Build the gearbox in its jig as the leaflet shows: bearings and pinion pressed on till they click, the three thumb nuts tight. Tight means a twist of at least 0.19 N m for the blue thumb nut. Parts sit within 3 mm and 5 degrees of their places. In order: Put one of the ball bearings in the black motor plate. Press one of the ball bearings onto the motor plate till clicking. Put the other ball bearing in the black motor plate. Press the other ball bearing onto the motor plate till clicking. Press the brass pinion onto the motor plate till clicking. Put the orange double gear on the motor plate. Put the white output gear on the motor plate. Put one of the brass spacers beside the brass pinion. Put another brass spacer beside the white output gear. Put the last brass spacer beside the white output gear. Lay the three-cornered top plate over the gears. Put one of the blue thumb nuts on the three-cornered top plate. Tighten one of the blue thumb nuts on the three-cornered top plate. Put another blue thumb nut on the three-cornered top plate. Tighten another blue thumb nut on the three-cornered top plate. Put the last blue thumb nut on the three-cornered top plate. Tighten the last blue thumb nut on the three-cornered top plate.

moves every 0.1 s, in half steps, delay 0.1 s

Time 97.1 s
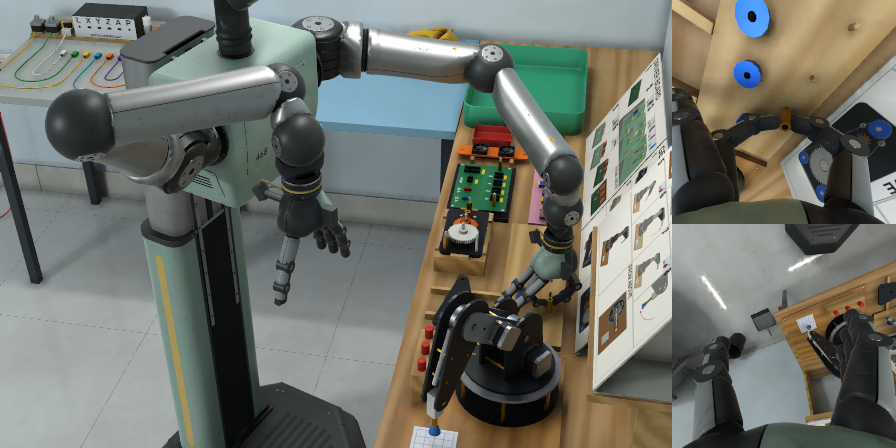C535 R482740560500600499554501584126t500425645i523574647m500574647r477574647e408666549 L599834647496600499597504525008t500515630i523400632m500490631r477398629e570728706

Lt500489492i500506504m500518487r500506505
Lt500488493i500506504m500518488r500506505
Li500506504r500506505
Li500507504r500507505
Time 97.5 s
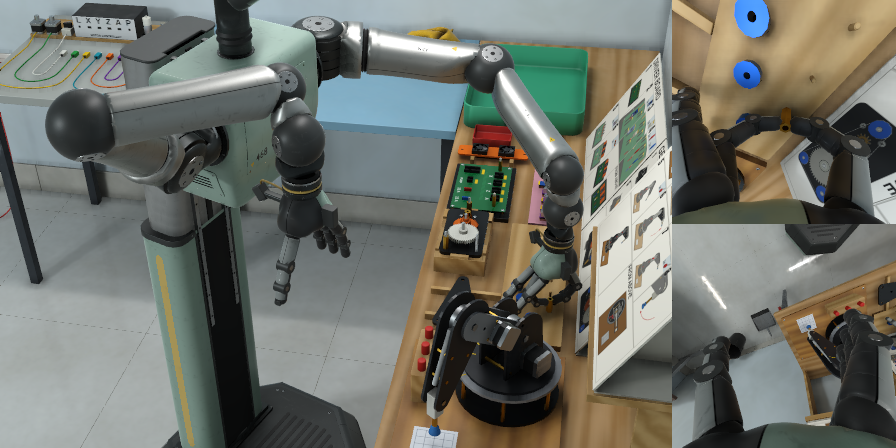C535 R482740560500600499554501584126t500425645i523574647m500574647r477574647e408666549 L599834647496600499597504525006t500514628i523408637m500491630r477405636e570728706

Li500507504r500507505
L498494502i500507504
L498486502i500507504r500504503
L498474502i500507504
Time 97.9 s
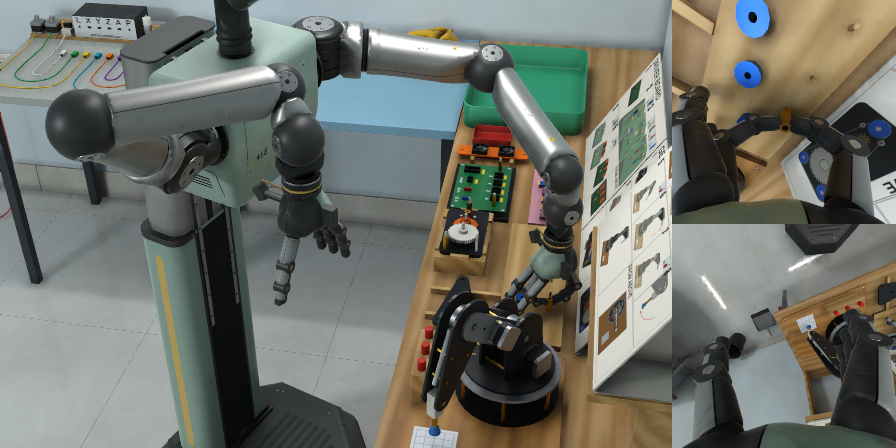C535 R482740560500600499554501584126t500425645i523574647m500574647r477574647e408666549 L599834647496600499597504525006t500514628i523415641m500491630r477412640e570728706

L498462502i500506503r500501500
L489454513500498500500r500499499
L473454533500492502500
L453456559500486502500
